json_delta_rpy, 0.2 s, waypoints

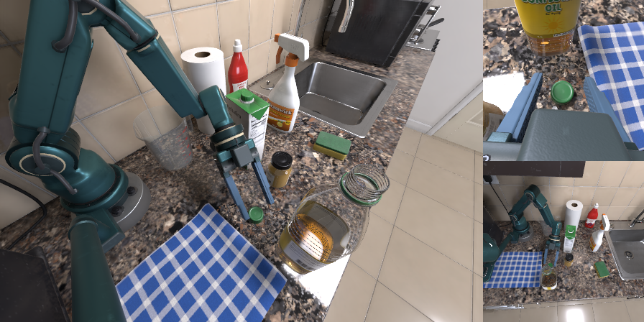R 201 -269 966, -20 -68 -70, -96 28 0, 53. Camera 58 -350 1311, 48 42 -77, 66 -75 0

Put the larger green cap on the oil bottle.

{"arm": {"position": {"x": -0.7, "y": 0.7, "z": -30.0}, "rotation": {"roll": 0.1, "pitch": -0.1, "yaw": 0.0}}}
